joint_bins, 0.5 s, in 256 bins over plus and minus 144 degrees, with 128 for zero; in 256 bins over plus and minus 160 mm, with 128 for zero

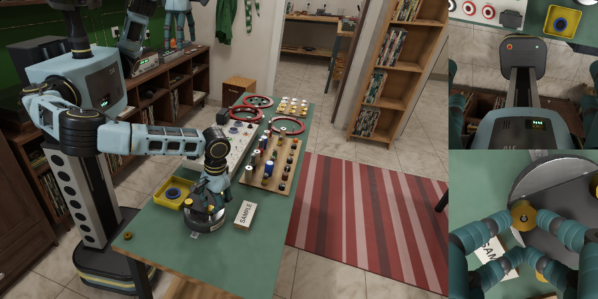R joints 98 37 -111 68 -78 77 59, 582 -263 102, 0 0 -100, -86 50 0, 17, tips 18 -16 130, 19 17 130, -19 5 126, -19 -5 126. L joints 154 -6 -128 47 -18 111 -46, 412 0 510, 0 0 -100, 0 -100 0, 112, tips 19 66 131, 19 -66 131, -19 -66 131, -19 66 131. Torso joints 675. Base. Camera 702 -811 680, -14 82 -56, 98 19 3

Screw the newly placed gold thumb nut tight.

129 127 125 125 130 127 164 4 128 125 130 128 133 132 128 132 131 128 124 131 128 128 128 128 128 128 128 255 128 128 128 128 128 128 128 128 128 128 128 128 128 128 128 128
